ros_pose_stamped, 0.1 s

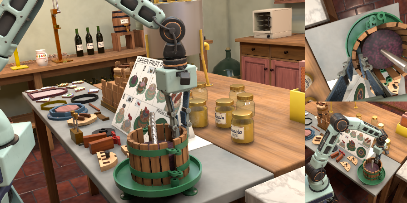R 543 18 141, 0 0 -100, -92 -40 0, 18. Base. Camera 426 -911 493, 5 96 -27, 99 -8 -9
pose: {position: {x: 0.5427, y: 0.0180, z: 0.1409}, orientation: {x: -0.837, y: 0.547, z: 0.000, w: 0.002}}
gripper: {position: 0.0177}
base: {forward: 0.0000, left: 0.0000, turn_left: 0.000}

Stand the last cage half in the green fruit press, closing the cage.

pose: {position: {x: 0.5346, y: 0.0141, z: 0.1419}, orientation: {x: -0.837, y: 0.547, z: 0.001, w: 0.001}}
gripper: {position: 0.0002}
